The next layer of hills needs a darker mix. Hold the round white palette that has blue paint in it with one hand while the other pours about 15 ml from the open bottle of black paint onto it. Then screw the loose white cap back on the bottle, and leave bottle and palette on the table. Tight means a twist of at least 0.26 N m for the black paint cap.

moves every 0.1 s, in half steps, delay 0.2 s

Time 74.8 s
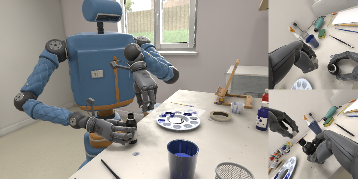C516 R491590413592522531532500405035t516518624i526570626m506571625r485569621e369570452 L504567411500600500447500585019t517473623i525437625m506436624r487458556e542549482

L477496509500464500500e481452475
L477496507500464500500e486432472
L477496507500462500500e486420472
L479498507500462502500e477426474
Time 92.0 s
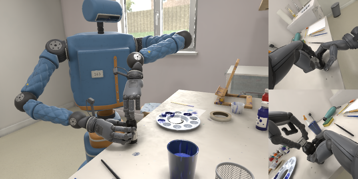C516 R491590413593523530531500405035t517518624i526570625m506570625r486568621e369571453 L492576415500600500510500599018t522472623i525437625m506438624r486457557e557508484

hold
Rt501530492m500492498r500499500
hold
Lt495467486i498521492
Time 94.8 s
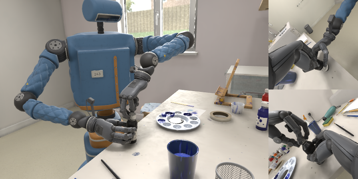C516 R491590413592523531531501405035t518520624i526572626m506571625r485568621e369570452 L491575415500600500568500574008t519468622i524453620m506433625r486457557e561510486

Rt494527492r500497499 Lt498504500i501493502m500496500
Lt497511500i502481503m500491499r500501504
Lt497518501i503472504m500489500r500503506
Lt497517500i503470502m500493500r500502507
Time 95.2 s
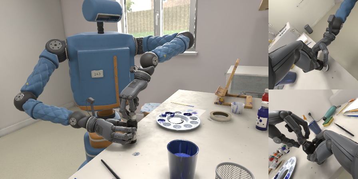C516 R491590413592523531532501405035t517520624i526572626m506571625r485569621e369570452 L491575415499600500568500573015t519470623i524449621m506430625r486457557e561510486

Rt499529492i499482495r501497499 Lt499509500i502480501m500499500r500501505
Lt501500500i500496501r500500504
Lt501496501i500504501
Rt501530492 Li499506501
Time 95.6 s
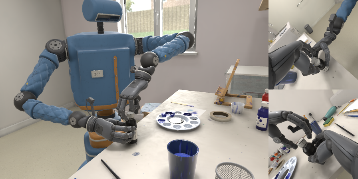C516 R491590414592522531532501405035t513518623i525569625m506571625r485570621e369570452 L492575415500600500568500574051t516487623i527417624m506422625r487460565e561510486

Lt500498500i500503500
hold
Rt502530492
hold
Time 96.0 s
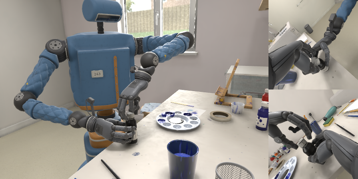C516 R491590414592522531532500405035t513518623i525569625m506571625r485570621e369570452 L492575415500600500568500574044t517483624i526423625m506422625r487460566e561510486

hold
R500502502t503530492 L500498502500494500500
L500498502500484500500
L500496502500476500500e496480499
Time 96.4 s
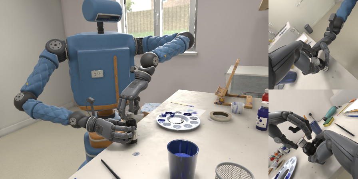C516 R491590414592522531532500405035t513518623i526569625m506571625r485570621e369570452 L492576415500600500567500574044t517483623i526423625m506422625r487460566e561509486

L500496502500468500500
L502498502500464500500
L502498502500464500500
Rt503530493 L500498500500462500500
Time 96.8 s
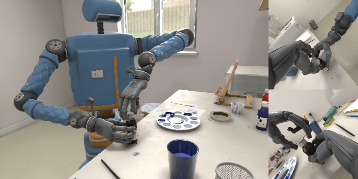C516 R491590414592522531532500405035t514518623i526569625m506571625r485570621e369570452 L492576415500600500550500586044t517483623i526423625m506422625r487460566e560505486

L500498500500462500500
L502498502500464500500
L502498502500468500500
Rt504530492 L500498502500478500500e489498492
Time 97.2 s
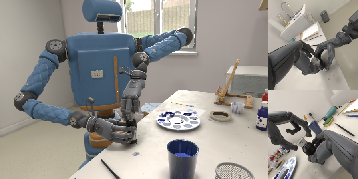C516 R491590414592522531532500405035t514518624i526569625m506571625r485570621e369570452 L492576414500600500524500597044t517483623i526423625m506422625r487460566e558505485

hold
hold
hold
hold
